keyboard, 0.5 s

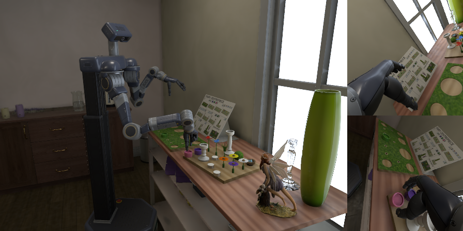R 77 554 1400, 0 100 1, 24 -1 97, 60, tips 15 9 124, 24 84 125, 6 84 125, -10 40 66, -22 39 59. L 19 304 1880, 34 94 -7, -92 34 19, 96, tips 15 12 123, 21 -106 124, 4 -106 125, -13 -107 122, -28 -104 102. Base. Camera 638, 0 25 97, 100 2 0

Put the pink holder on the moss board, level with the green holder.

R> d1 f2
